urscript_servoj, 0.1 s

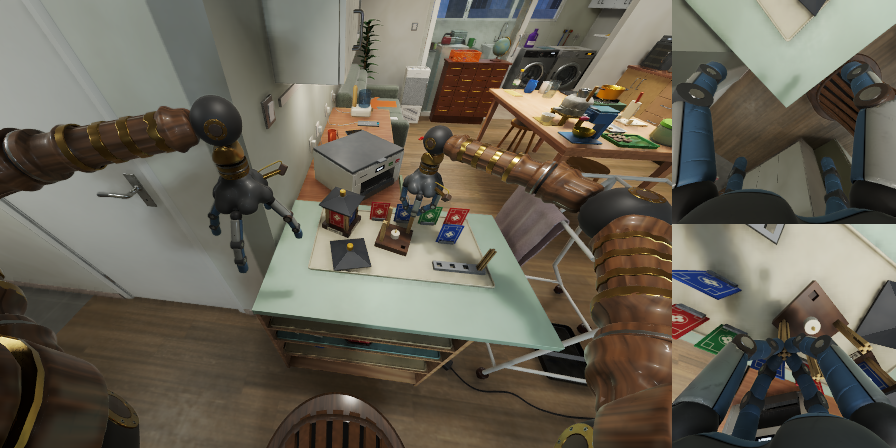R joints 42 89 -91 83 89 -89 -28, 783 -270 152, 0 0 -100, 36 93 0, 8, tips 0 -13 178, 14 0 178, 0 15 178, -14 0 178. L joints 60 98 -76 129 105 -95 160, 514 232 297, 0 0 -100, 0 -100 0, 195, tips 0 110 179, 110 0 179, 0 -110 179, -110 0 179. Torso joints 262. Base. Camera 118 4 730, 71 3 -71, 5 -100 0
servoj([0.7338, 1.5469, -1.5910, 1.4483, 1.5477, -1.5464, -0.4885]) # right
rq_move(244) # right
set_thumb([0.000, -0.013, 0.178]) # right
set_index([0.014, 0.000, 0.178]) # right
set_middle([0.000, 0.015, 0.178]) # right
set_ring([-0.014, 0.000, 0.178]) # right
servoj([1.0528, 1.7139, -1.3332, 2.2519, 1.8296, -1.6619, 2.7979]) # left
rq_move(0) # left
set_thumb([0.000, 0.110, 0.179]) # left
set_index([0.110, 0.000, 0.179]) # left
set_middle([0.000, -0.110, 0.179]) # left
set_ring([-0.110, 0.000, 0.179]) # left
set_torso([0.262])
set_base([0.000, 0.000, 0.0000])

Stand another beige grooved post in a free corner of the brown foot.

servoj([0.7339, 1.5397, -1.5950, 1.4453, 1.5419, -1.5419, -0.4914]) # right
rq_move(255) # right
set_thumb([0.000, 0.012, 0.160]) # right
set_index([-0.023, -0.001, 0.148]) # right
set_middle([0.000, -0.022, 0.149]) # right
set_ring([0.023, -0.001, 0.148]) # right
servoj([1.0522, 1.7143, -1.3328, 2.2509, 1.8302, -1.6623, 2.7977]) # left
set_base([0.000, 0.000, 0.0003])
